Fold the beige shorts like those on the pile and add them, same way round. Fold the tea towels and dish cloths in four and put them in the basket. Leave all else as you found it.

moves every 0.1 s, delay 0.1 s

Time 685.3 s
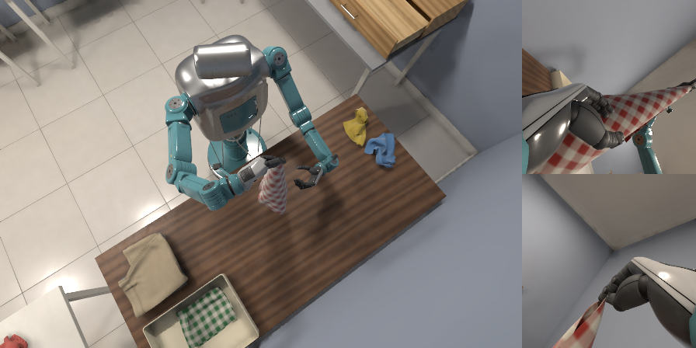C573 R513705323577549541547413516000t510548621i520539621m504552628e425752326 L540796339415447508510500600041t515481624i521426625m504425625e548817422

hold
hold
hold
hold
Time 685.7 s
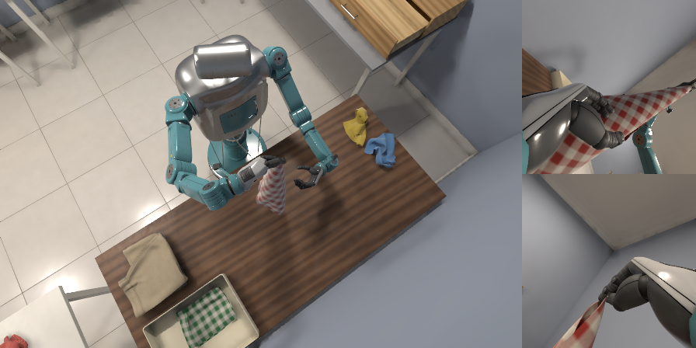C573 R513705323577549541547413516000t510548621i520539621m504552628e425752326 L540796339415447508510500600041t515481624i521426625m504425625e548817422

hold
hold
hold
hold
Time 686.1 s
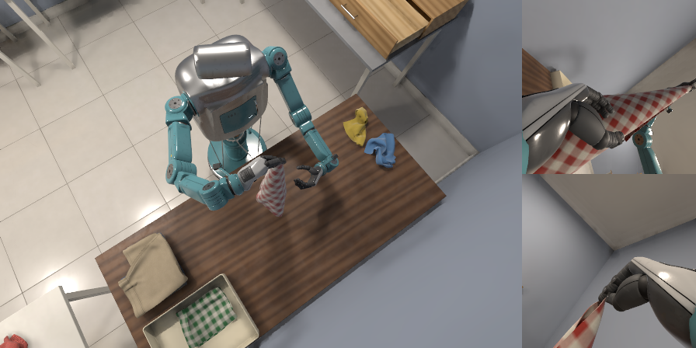C573 R513705323577549541547413516000t510548621i520539621m504552628e425752326 L540796339415447508510500600041t515481624i521426625m504425625e548817422

hold
hold
hold
hold
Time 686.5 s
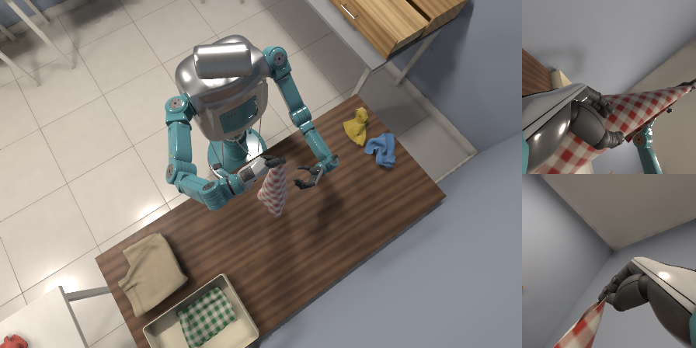C573 R513705323577549541547413516000t510548621i520539621m504552628e425752326 L540796339415447508510500600041t515481624i521426625m504425625e548817422

hold
hold
hold
hold
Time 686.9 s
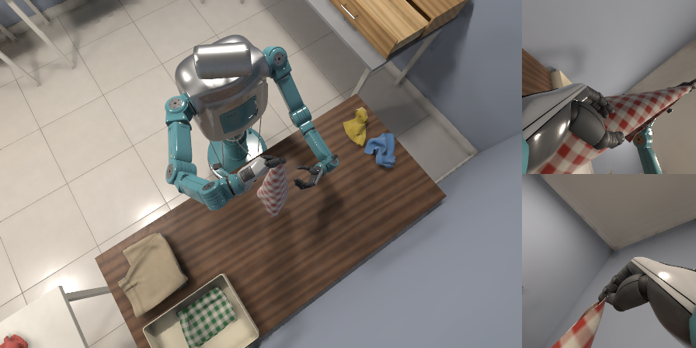C573 R513705323577549541547413516000t510548621i520539621m504552628e425752326 L540796339415447508510500600041t515481624i521426625m504425625e548817422

hold
hold
hold
hold
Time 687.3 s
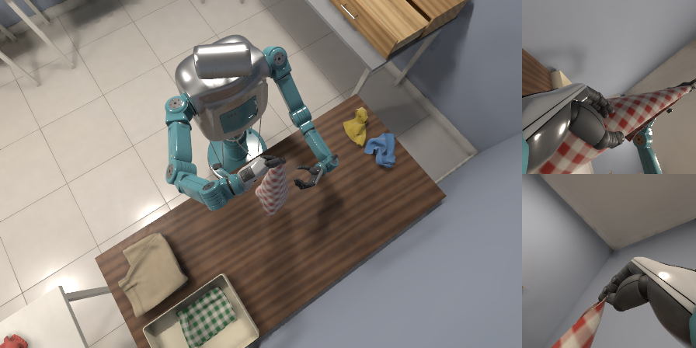C573 R513705323577549541547413516000t510548621i520539621m504552628e425752326 L540796339415447508510500600041t515481624i521426625m504425625e548817422

hold
hold
hold
hold
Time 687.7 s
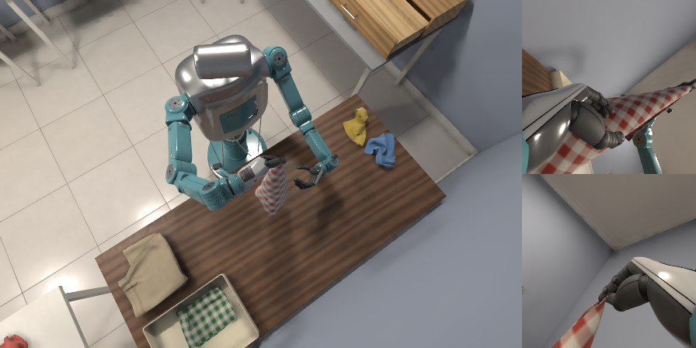C573 R513705323577549541547413516000t510548621i520539621m504552628e425752326 L540796339415447508510500600041t515481624i521426625m504425625e548817422

hold
hold
hold
hold
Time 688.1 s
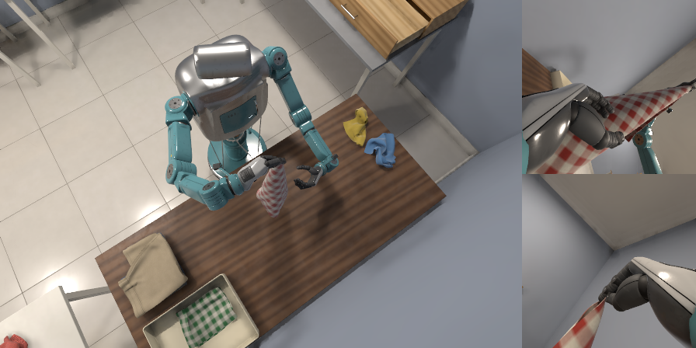C573 R513705323577549541547413516000t510548621i520539621m504552628e425752326 L540796339415447508510500600041t515481624i521426625m504425625e548817422

hold
hold
hold
hold
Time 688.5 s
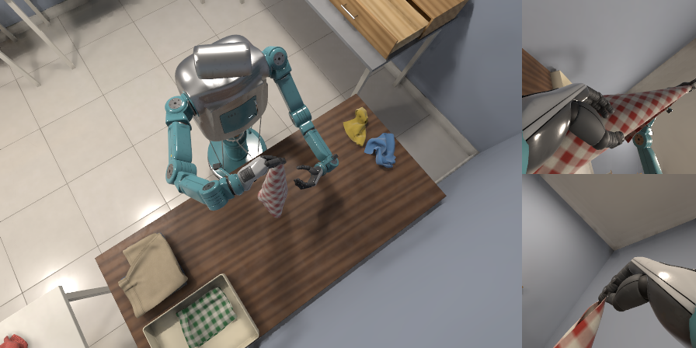C573 R513705323577549541547413516000t510548621i520539621m504552628e425752326 L540796339415447508510500600041t515481624i521426625m504425625e548817422

hold
hold
hold
hold
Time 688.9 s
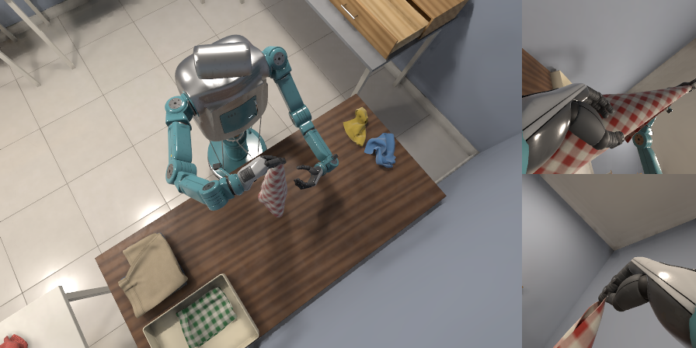C573 R513705323577549541547413516000t510548621i520539621m504552628e425752326 L540796339415447508510500600041t515481624i521426625m504425625e548817422

hold
hold
hold
hold
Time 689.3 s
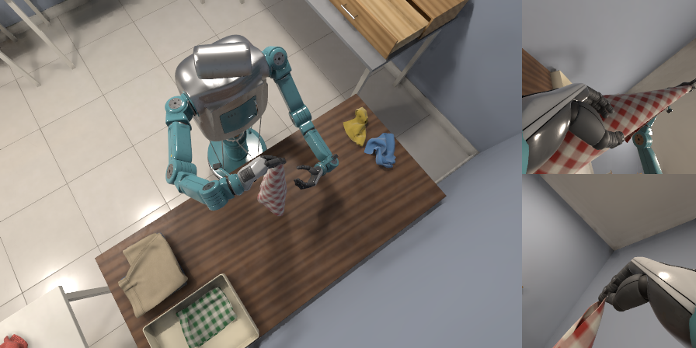C573 R513705323577549541547413516000t510548621i520539621m504552628e425752326 L540796339415447508510500600041t515481624i521426625m504425625e548817422

hold
hold
hold
hold
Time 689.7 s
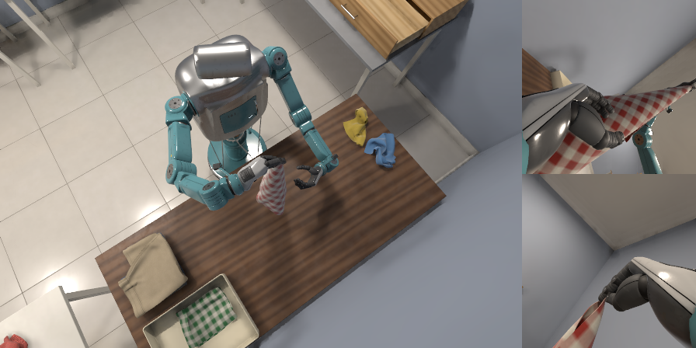C573 R513705323577549541547413516000t510548621i520539621m504552628e425752326 L540796339415447508510500600041t515481624i521426625m504425625e548817422

hold
hold
hold
hold
